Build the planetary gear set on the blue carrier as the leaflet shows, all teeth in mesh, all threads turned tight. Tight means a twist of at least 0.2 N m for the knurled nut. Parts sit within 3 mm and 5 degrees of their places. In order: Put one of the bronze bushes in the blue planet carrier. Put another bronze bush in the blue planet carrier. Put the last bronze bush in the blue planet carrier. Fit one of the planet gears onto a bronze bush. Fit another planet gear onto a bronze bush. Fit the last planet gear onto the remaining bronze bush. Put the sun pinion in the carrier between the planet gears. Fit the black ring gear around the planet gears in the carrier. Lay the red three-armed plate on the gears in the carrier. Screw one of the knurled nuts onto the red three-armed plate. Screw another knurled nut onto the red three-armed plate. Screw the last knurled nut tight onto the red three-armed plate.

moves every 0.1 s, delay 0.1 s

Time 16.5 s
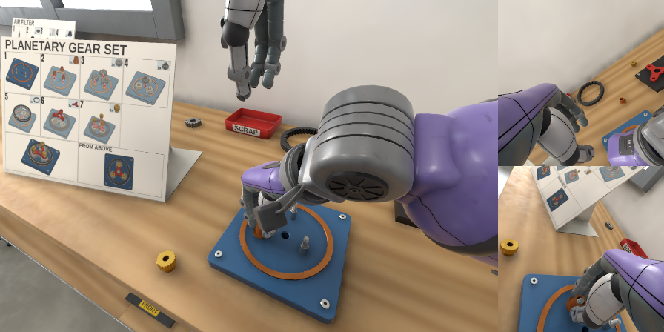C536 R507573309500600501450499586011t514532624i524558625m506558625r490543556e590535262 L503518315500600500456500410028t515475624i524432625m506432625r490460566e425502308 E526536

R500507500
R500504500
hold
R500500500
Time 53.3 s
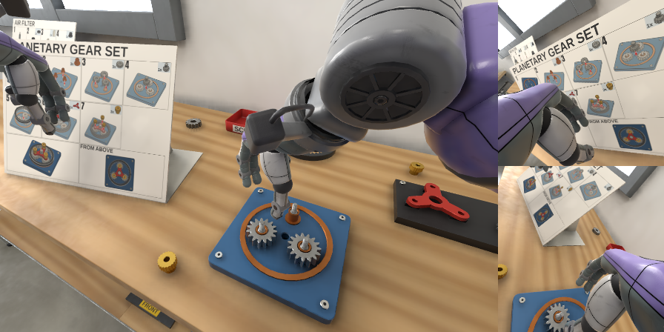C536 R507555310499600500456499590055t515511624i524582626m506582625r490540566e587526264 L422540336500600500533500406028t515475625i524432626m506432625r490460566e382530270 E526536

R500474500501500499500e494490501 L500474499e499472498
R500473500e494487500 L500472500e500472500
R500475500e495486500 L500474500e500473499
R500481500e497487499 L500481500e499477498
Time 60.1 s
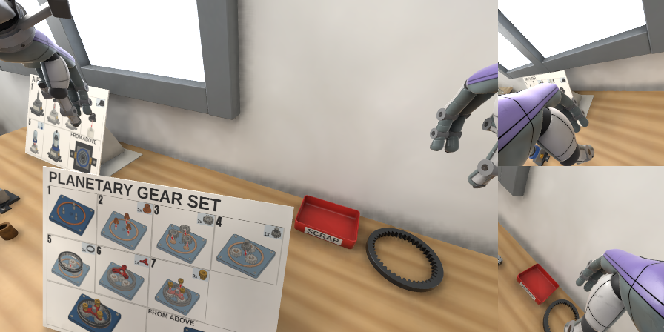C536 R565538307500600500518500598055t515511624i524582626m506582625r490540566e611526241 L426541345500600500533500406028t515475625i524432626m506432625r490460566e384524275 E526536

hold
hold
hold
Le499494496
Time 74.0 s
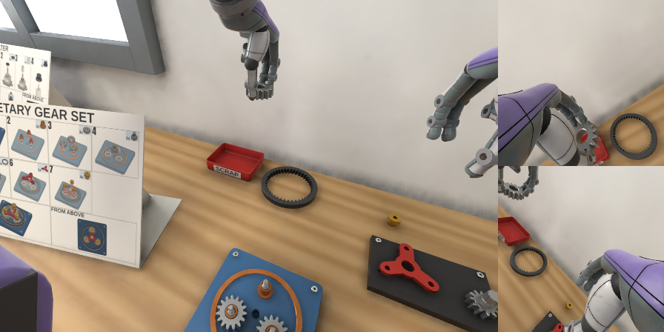C543 R559535308500600500513500599055t515511624i524582626m506582625r490540566e605535254 L503535355500600500461500408042t514482624i524425625m506425625r490457556e428478294 E523543

E468571
hold
hold
hold
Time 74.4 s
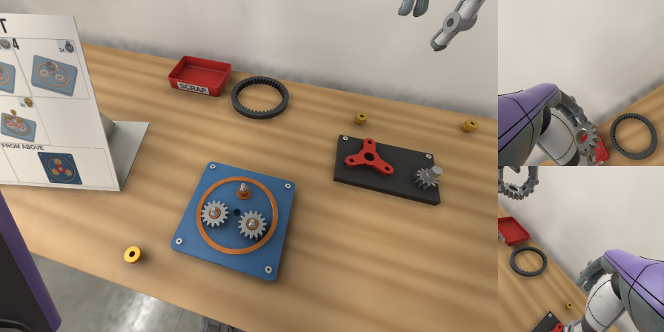C559 R549530318500600500501500600055t515511624i524582626m506582625r490540566e601530270 L487530358500600500472500404042t514482624i524425625m506425625r490457556e421473288 E516559

hold
hold
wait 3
L497498499
L490496498
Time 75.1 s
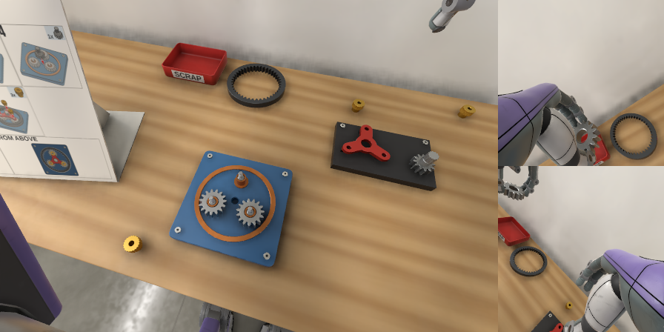C559 R549530319500600500500500600055t515511624i524582626m506582625r490540566e601530271 L486530358500600500473500404042t514482624i524425625m506425625r490457556e420472287 E515560

L483493496500499500500
L476492494500498500500e484499486
L470490492e481499481
L466490489500499500500e477502478
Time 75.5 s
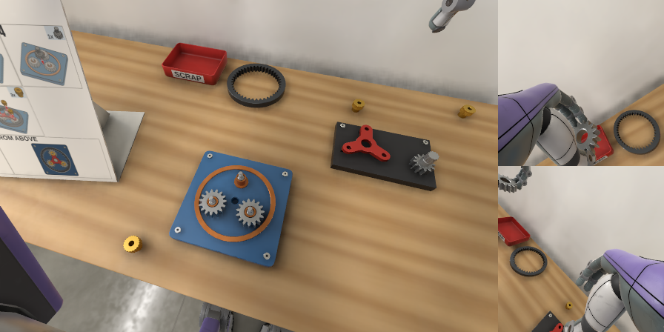C559 R549530319500600500500500600055t515511624i524582626m506582625r490540566e601530271 L478527356500600500475500403042t514482624i524425625m506425625r490457556e413473282 E515560

L464491486e474505477
L462492483e472508474
L463494479e472511473
L465497476499502500500e471514472
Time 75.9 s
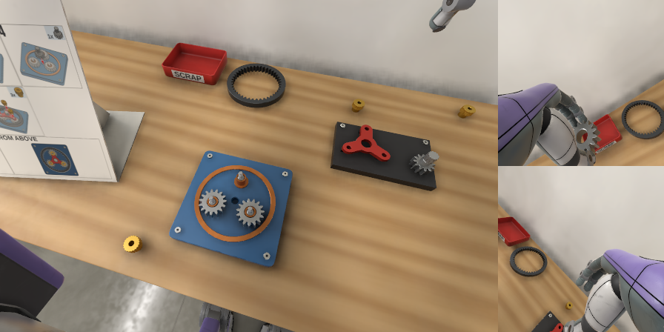C559 R549529318500600500500500600055t515511624i524582626m506582625r490540566e601530271 L465524351500600501475501403042t514482624i524425625m506425625r490457556e404475274 E515560

L469500474499504501500e472517473
L474504472499506501500e472522474
L479507470500508501500e474526476
L487509470500510500500e477528480
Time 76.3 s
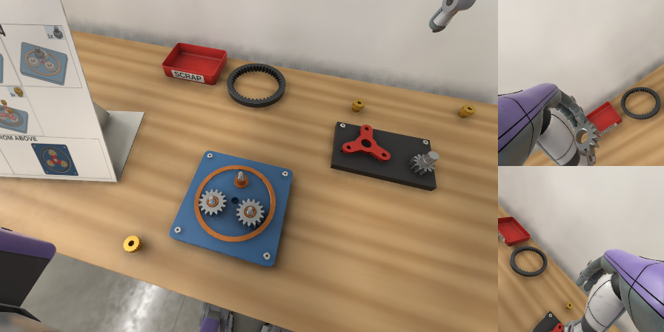C559 R549530318500600500500500600055t515511624i524582626m506582625r490540566e601530271 L452524340500600500470500405042t514482624i524425625m506425625r490457556e392483262 E515560

L493511469499513501500e480530484
L500512468499516501500e483531489
L508513466499520501500e484534494
L516514463499525500500
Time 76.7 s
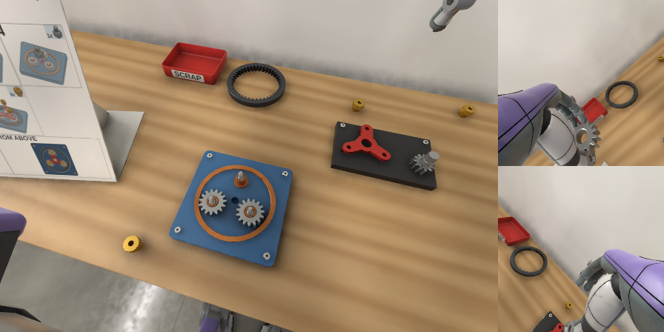C559 R549529318500600500500500600055t515511624i524582626m506582625r490540566e601530271 L449529325500600501450501414042t514482624i524425625m506425625r490457556e381500255 E515560

L523514461499530500500t502489499e491542513
L523510466499529500500e496543524
L520507472499525501500e501540530
L517504478499521501500e505532527
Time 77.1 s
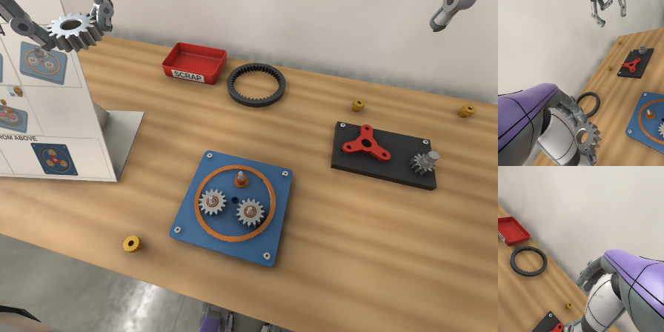C559 R549529318500600500500500600055t515511624i524582626m506582625r490540566e601530271 L458534310501600500420501440042t515482624i524425625m506426625r490457556e379517263 E515560

L516504479499520500500e506524522
Re500499500 L516504479499520500500e506515518
L515503479500520500500e505510518
L514502480500520500500t500488498e506508517
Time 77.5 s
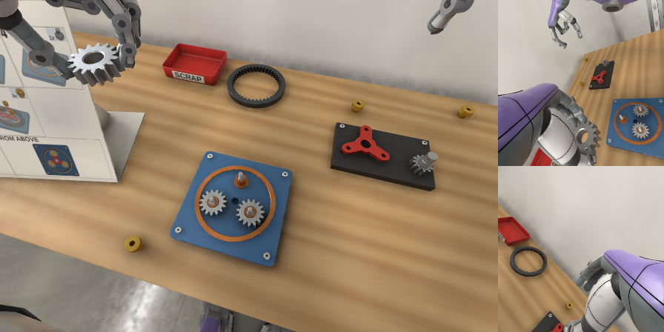C559 R549530319500600500500500600055t515511624i524582626m506582625r490540566e601530271 L465537301500600500406500467042t515482624i524425625m506426625r490457556e382524272 E515560

L512502482499518500500e505506515
L510502485499515500500e505502512
L507501488500512500500e504503509
L504500492500508500500e502502506
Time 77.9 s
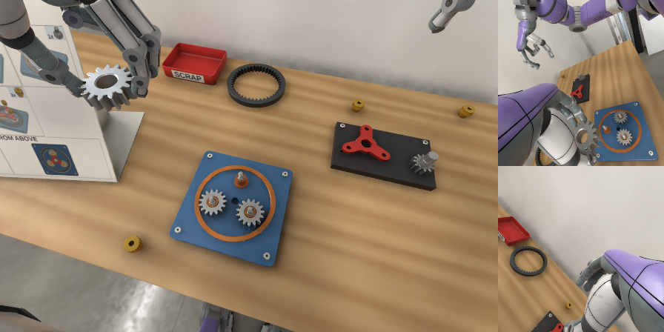C559 R549530318500600500500500600055t515511624i524582626m506582625r490540566e601530271 L469537294500600500400500491042t515482624i524425625m506425625r490457556e384526277 E515560

Le501500502
hold
L500500500
hold
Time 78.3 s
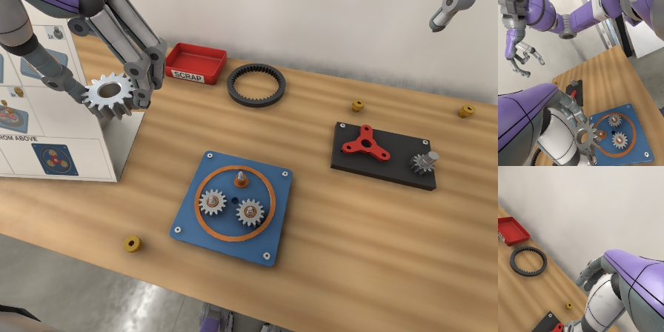C559 R549530319500600500500500600055t515511624i524582626m506582625r490540566e601530271 L470537293500600500400500496042t515482624i524425625m506425625r490457556e384526277 E515560

Rt500501500i500499500m500499500
R504505499t500507500i500493500m500493500 L502504503
R509511498t500512500i500488500m500488500e514501486 L505510507
R517522496t500512500i500489500m500489500e525499472 L510519512
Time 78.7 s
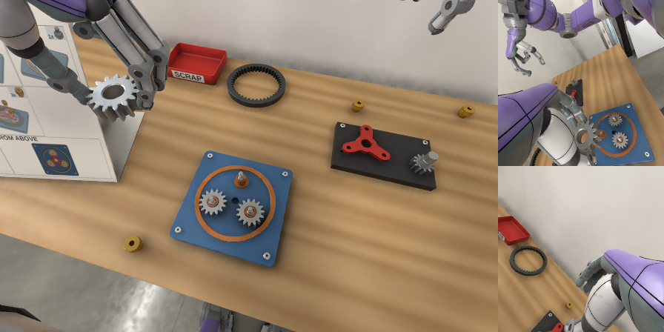C559 R550532318500600500500500600042t515518624i524575626m506575625r490540566e604530268 L471539294500600500400500496042t515482624i524425625m506425625r490457556e385527278 E515560

R524530493t500503500i499498500m500499500e532499460 L515527517
R531538492t500498500i500499500m500499500e531506454 L519535520500501500500
R533542491t500502500i500498500m500498500e526517454 L522540521
R534544491i500496499m500496499e521520453 L525543517
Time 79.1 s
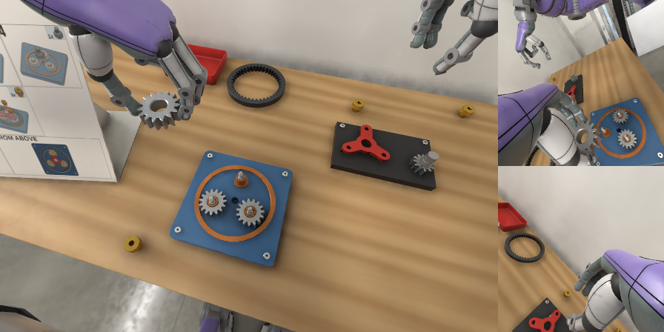C559 R562547315500600500500500600034t515521624i524570626m506570625r490540566e616533250 L478553302500600499400500496042t515482624i524425625m506425625r490457556e389534285 E515560

R534544491t500501500i500499500m500499500e517520453 L527543512
R535544491t500501500i500499500m500499500 L529543504
R535544491t500505499i500498500m500498500r500500499 L531542495
R533541491t500501500i500499500m500499500r500501500 L529538490501500499500
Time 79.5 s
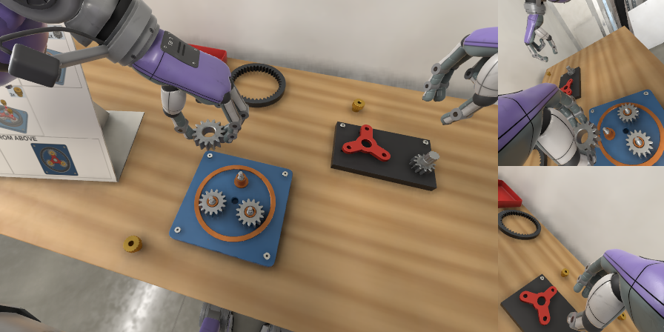C559 R577565311500600500500500600028t515525624i524568625m506568625r490540566e622540231 L490572304499600499400499496042t515482624i524425625m506425625r490457556e397545291 E515560

R531539492i500501500 L526536489
R524531494t500499500i500501500m500501500r500500501 L518530491
R517522495 L510522495
R510512497 L504513498
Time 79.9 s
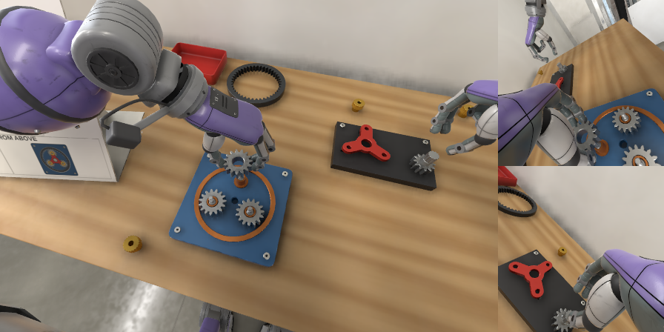C559 R587579308500600500500500600028t515525624i524568625m506568625r490540566e623539218 L498585300500600500400500496042t515482624i524425625m506425625r490457556e402554293 E515560

L501505499
R500501500
hold
hold
hold
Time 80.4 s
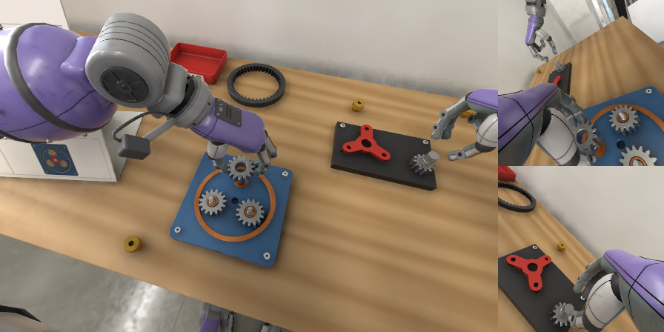C559 R588580308500600500500500600027t515526624i524568625m506568625r490540566e624539218 L499586300500600500400500496042t515482624i524425625m506425625r490457556e403554293 E515560

R501505500 L500501501499500501500
R501511500 L500502502498500501500
R501517500500501500500 L500504502498500501500t499488498m500505499
R501518500 L500507501
R501516500 L500510500
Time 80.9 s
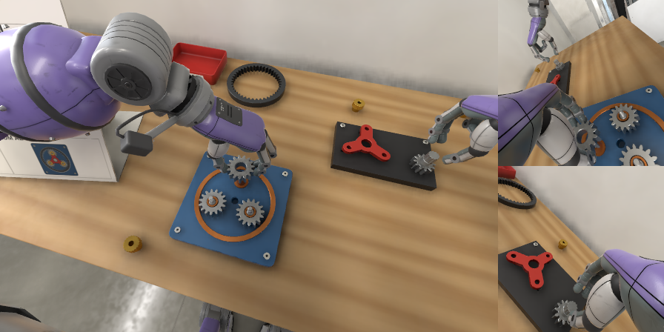C559 R588585308500600500501500600028t515526624i524568625m506568625r490540566e623540217 L498587301499600498400499496042t514482624i524426625m506425625r490457556e403555293 E515560

R501512500t500502500i500497500m500498500 L500512500
R500508500t500504500i500495500m500495500 L500511500t502489499
R500504500 L500508500
R500502500t500503500i500495500m500495500 L500506500
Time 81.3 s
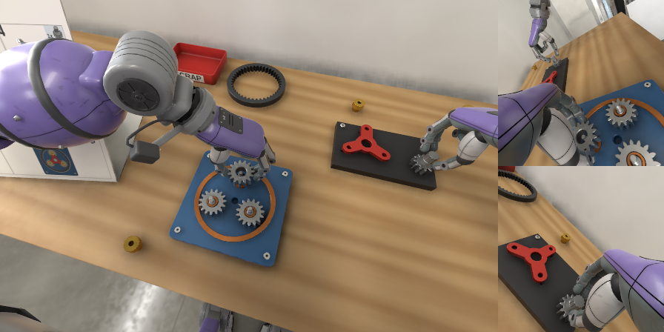C559 R589590308500600500501500600021t515528624i524564625m506565625r490540566e623541217 L499592301499600498400499496042t514482624i524426625m506425625r490457556e403557292 E515560

Rt500503500i500495500m500495500 L500507499
Rt500503500i500495500m500495500 L500508500
Rt500503500i500499500m500495500 L500507500
Rt500501499i499499499m500499499 L500505500
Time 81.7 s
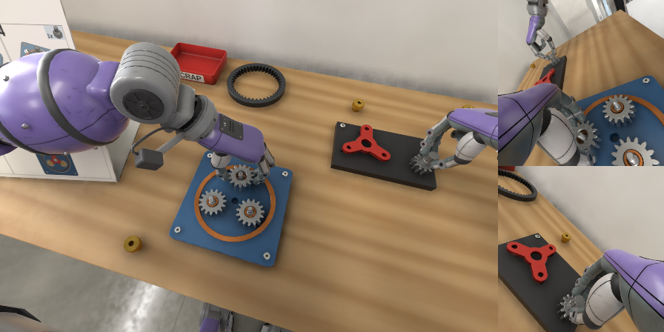C559 R589590308500600500501500600014t515530624i524560626m507560626r490540566e623542217 L498595300499600498400499496042t514482625i524426625m506425625r490457556e403558291 E515560

Rt500506498i499497498m500498498r500500498 L500503500
Rt501508498i499496499r500500497 L500501500
Rm499497499r500500497
Rr500500497
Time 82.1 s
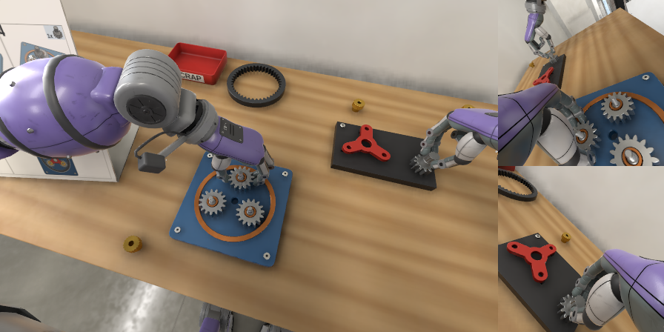C559 R589590308500600500501500600013t515532624i524560625m507560625r490540564e623542217 L498597301499600498400499496042t514482625i524426625m506425625r490457556e403558290 E515560

Ri499496499r500500497
R500499500i499495498m500495498r500500497 L500500500t501491498i500504499m500504499
R500492500t500507498i499494498r500500497 L500500500500499500500t500497500i500501500m500501500
R499482500t500508498r500501497 Lt500501500i500499500m500499500
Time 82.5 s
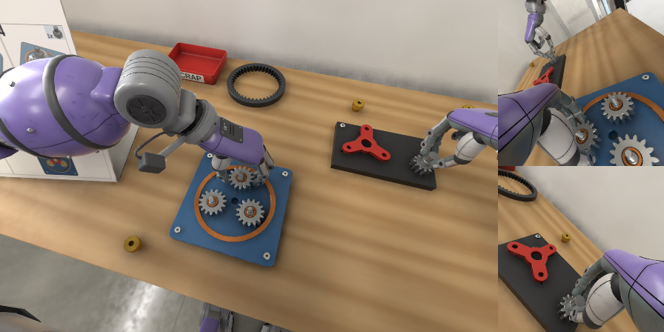C559 R589590308500600500501500600013t515532624i523559625m506559625r490540560e623541217 L498597301499600498400499496043t515483625i524425625m507425625r490457556e402558290 E515560

R494469499500497500500t500509498r500501497 Lt500501500i500499500m500499500
R486461498500493500500t501510497 L500498500t500501500i500498500m500498500
R471466495500488500500t501511497m500495498r500501498 L500491500t500502500i500497500m500497500
R456477492500485500500e499500517 L500482501500499500500t500506500i500494500m500494500r500501502
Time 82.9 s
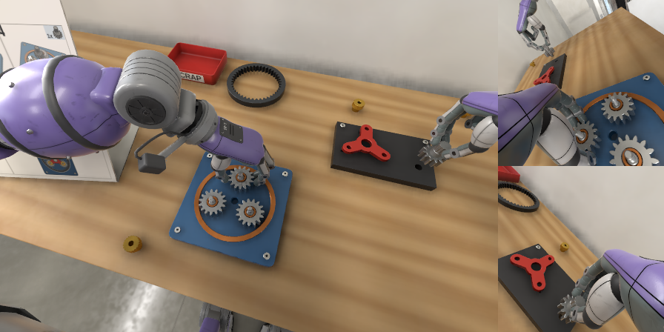C559 R585577308500600500494500600012t515532624i523559625m506559625r490541557e623539219 L498596301499600498400499495047t514485625i524423625m507423625r490457556e403558291 E515560

R447488490500484500500r500502499 L498471507500493500500t500504500m500496500r500501505
R445495489500483500500 L496463516500486500500r500501505
R443499489500482500500 L493464530500479500500t501500500r500501506
R444500490499481500500 L491471542501473500500r500501505
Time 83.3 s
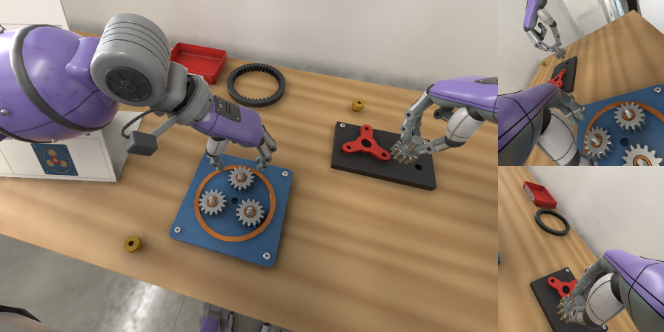C559 R563573303501600501471500596012t515532624i523559625m506559625r490543555e621543230 L497583305499600498402499482056t514489625i524418625m507419625r490458561e403553294 E515560

R443500490499481500500 L489477548501470500500r500501504
R445500490500481501500 L490482548501470500500
R444500488500481501500e479511541 L490484548501469500500e507492510
R445499489500481500500e475509543 L490485546501470500500
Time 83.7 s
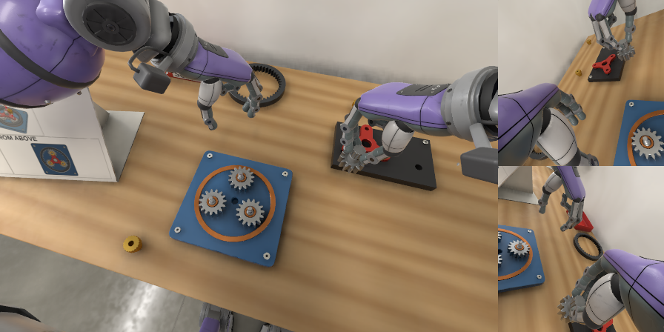C559 R539573299500600500445500584012t515532624i523559625m506559625r490543556e614549248 L493574325500600498419499442056t515489625i524418625m507419625r490460566e404549297 E515560

R444499489500481500500e470509544 L490484547501470500500
R445500490500483501500e466509542 L490484548501470501500
R444500490500483501500e461508541 L490484548501472501500
R445502490499484501500e459507538 L491485545501476501500
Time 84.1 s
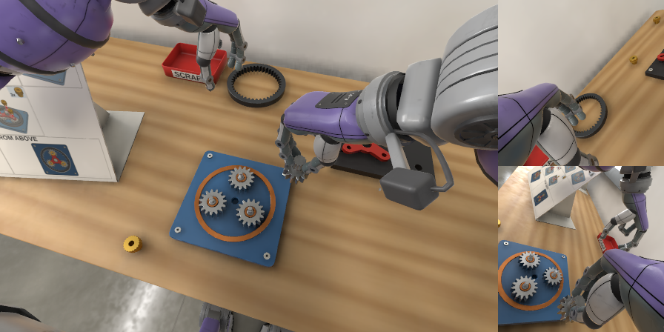C559 R515573294500600500425500566012t515532624i523559625m506559625r490543556e599553266 L489567345501600499451499413056t515489625i524418625m507419625r490460566e411546303 E515560

R452507491500487500500 L492488534501483501500
R461514492500490500500 L495493522501489501500
R477517495500494501500 L498496511
R493518498 L500499504501498500500
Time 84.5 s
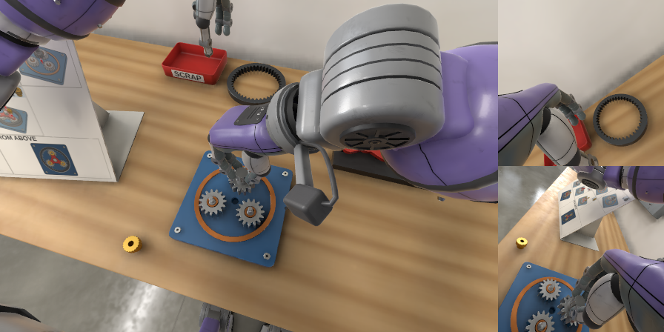C559 R496577291501600500414501552012t515532624i523559625m506559625r490543556e586557275 L486562358500600499472499404056t515489625i524418625m507419625r490460566e416544307 E515560

R500512500
R501504500
hold
hold
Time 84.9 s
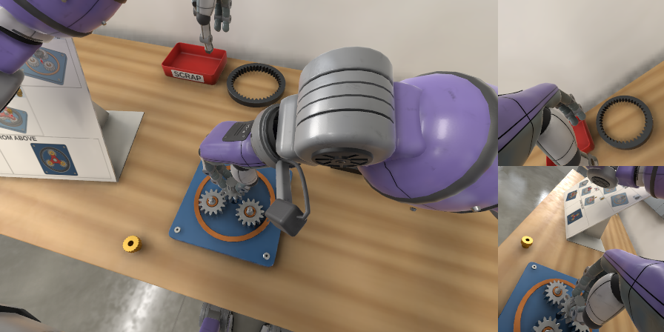C559 R495581291500600500414500551012t515532624i523559625m506559625r490543556e586559273 L486562359500600500473500404056t515489625i524418625m507419625r490460566e416545307 E515560

R500504500500500499500
R500508500
R499509500
R500509500
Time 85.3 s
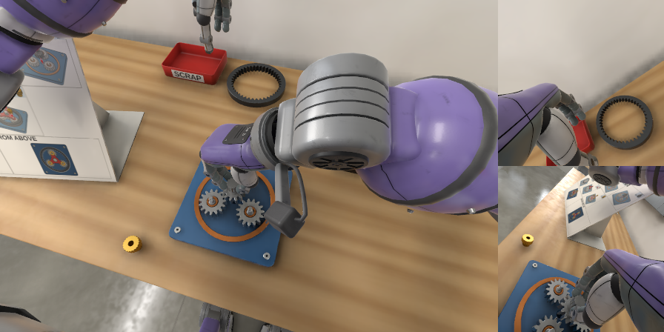C559 R495584291501600500414501551012t515532624i523559625m506559625r490543556e586560273 L486562359500600500473500404056t515489625i524418625m507419625r490460566e416545307 E515560

R500507500
R500505501
R500505501
R500505500
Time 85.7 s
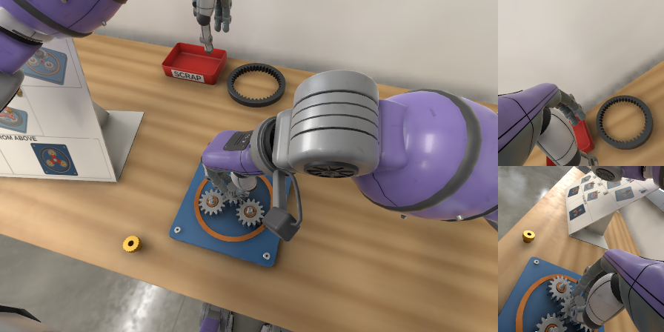C559 R495587291501600500414501551012t515532624i523559625m506559625r490543556e587562272 L486562359500600500473500404056t515489625i524418625m507419625r490460566e416545307 E515560

R500506499
R500506499
R500505500
R500503500
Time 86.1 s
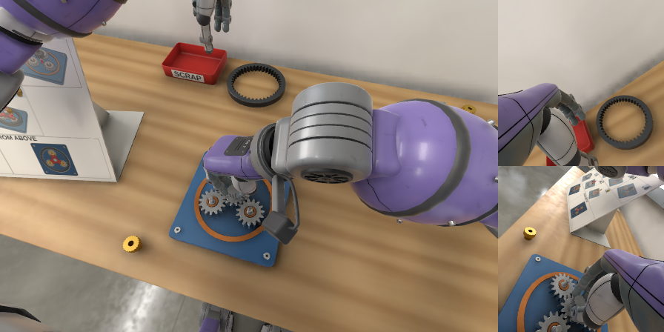C559 R495589291501600500414501551012t515532624i523559625m506559625r490543556e587563270 L486562359500600500473500404056t515489625i524418625m507419625r490460566e416545307 E515560

R500502500
hold
hold
R500500500500499500500t500505498i500497499m500497499
Rt500501500i500499500m500499500
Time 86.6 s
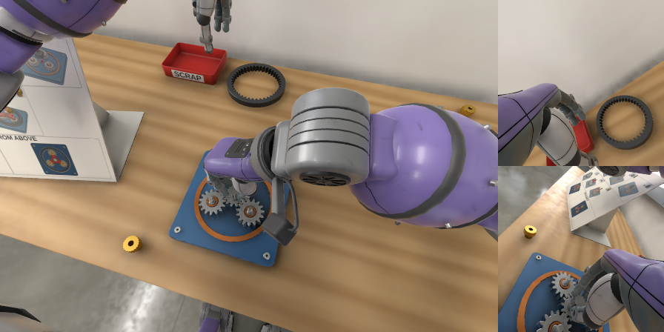C559 R495590291501600500414501551012t515532624i524559625m506559625r490543556e587564270 L486562359500600500473500404056t515489625i524418625m507419625r490460566e416545307 E515560

R500500500500499500500t500499500i500501500m500501500
R500499500t500499500i500502500m500502500
R500494500t500498500i500503500m500503500
R500487500t500498500i500503500m500503500
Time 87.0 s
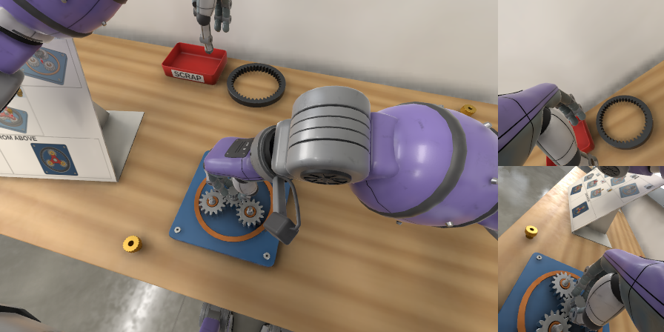C559 R495589291501600500413501550017t515530624i524561625m506562625r490543556e587563271 L486562359500600500473500404056t515489625i524418625m507419625r490460566e416545307 E515560

R500479500t500495500i500506500m500506500r500498504
R500474500t500497500r500497506
R500476500r500497507
R500483500r500499506
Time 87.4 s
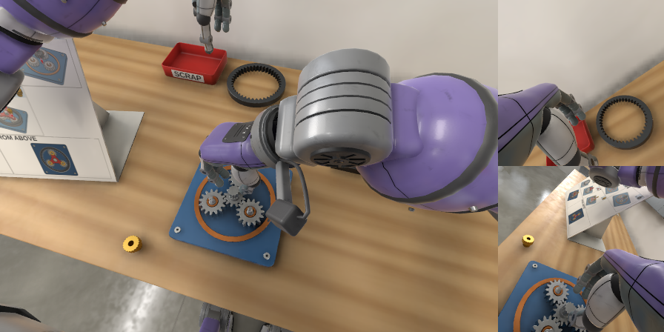C559 R495580291501600500413501550026t515526624i524567625m506567625r490540561e586558274 L486562359500600500473500404056t515489625i524418625m507419625r490460566e416545307 E515560

R500491500i500501500
Rr500500502
Rr500500501
Rr500500501
hold
Lt500502500i500497501m500498500r500500501
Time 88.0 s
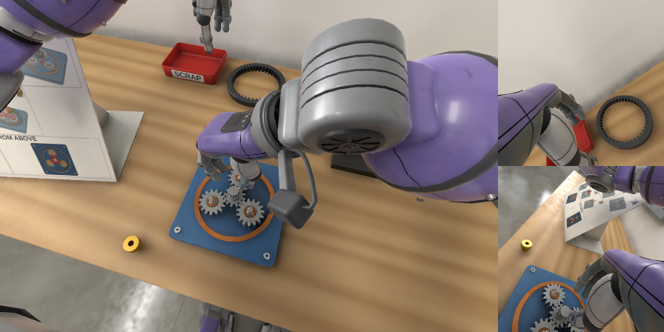C559 R495577291501600500413501550027t515526624i524568625m506568625r490540566e586557275 L486562359500600500473500404056t515489625i524418625m507419625r490460566e416545307 E515560

Lt500509501i499489502m499492501r500502514
Lt500518500i498483500m498484501r498488541
Lt500520498i497484498m498480500r497456553
Li498488497m498484499r497439538
Lr500452513
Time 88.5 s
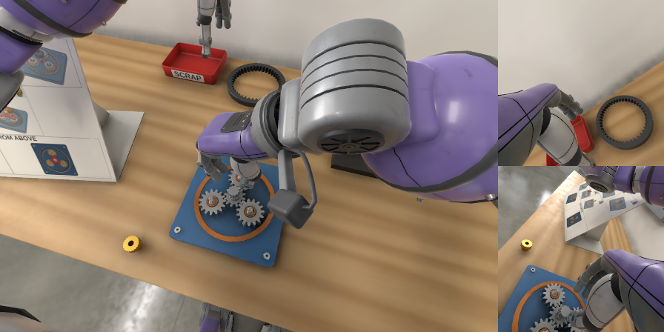C559 R495577291501600500413501550027t515526624i524568625m506568625r490540566e586557275 L486562359500600500473500404095t515508624i521399625m505399626r487433618e416545307 E515560

Lr501476500
Lr500488498
hold
Lr500497499
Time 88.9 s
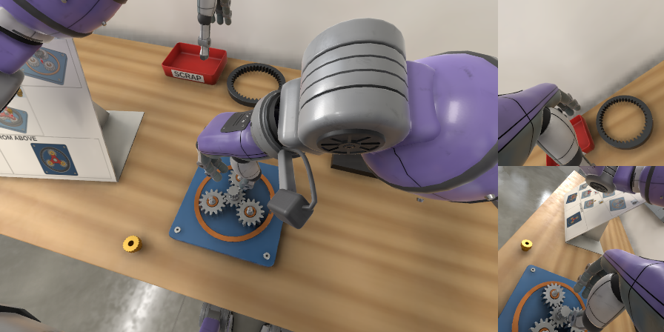C559 R495577291501600500413501550027t515526624i524568625m506568625r490540566e586557275 L486562359500600500473500404096t515512623i521394624m504394626r488396623e416545307 E515560

Rt500496501i500505501m500503500r500500501
Rt500485502i499518503m500512502r500498513
Rt500472501i498528501m499524502r498512541
Rt501469498i497527498m498526501r497544552
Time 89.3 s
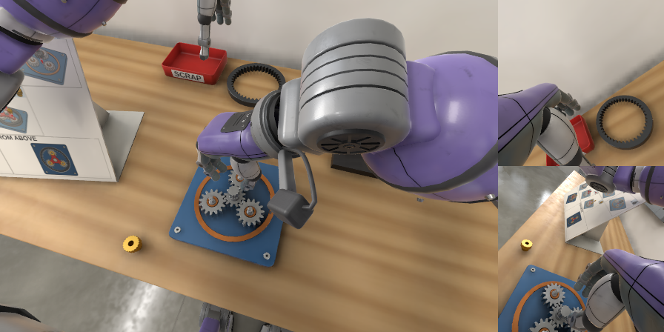C559 R495577291501600500413501550047t514516626i523581628m506576627r490538575e586557275 L486562359500600500473500404096t515512623i521394624m504394626r488393622e416545307 E515560

Rt501477496i498519496m498524498r497561538
Rt500488497m499516497r500548513
Rr500526500
Rm500503500r500512498
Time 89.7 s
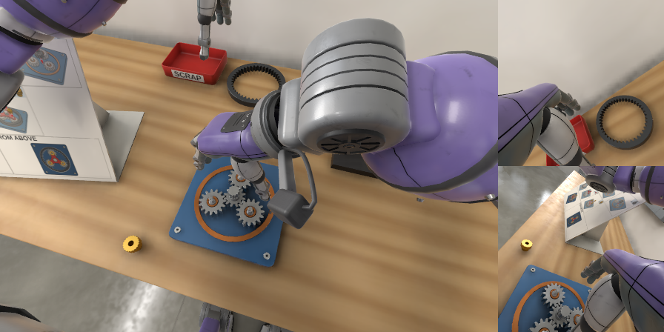C559 R495577291501600500413501550096t515488623i521605624m504605625r488598623e586557275 L486562359500600500473500404096t515512623i521394624m504394626r488393622e416545307 E515560

hold
hold
hold
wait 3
R502500508500501500500t500507502i500496501m500499500r500498500
